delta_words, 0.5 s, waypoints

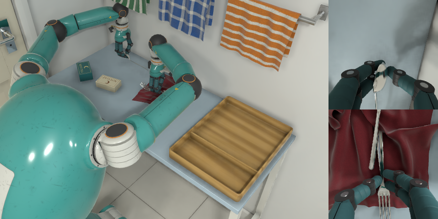R -21 946 1153, 0 100 -1, -49 -1 -87, 2, tips 0 -10 145, 12 7 146, -12 10 147. L -188 922 1390, 1 100 0, 63 -1 78, 0, tips 0 13 145, 12 -5 147, -12 0 144. Base. Camera 966, 1 68 73, 100 -1 0

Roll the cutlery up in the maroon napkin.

R up 4 close 1t500506498i500496498m500495498 L right 0t500484492i500511495m500512493 B500500500
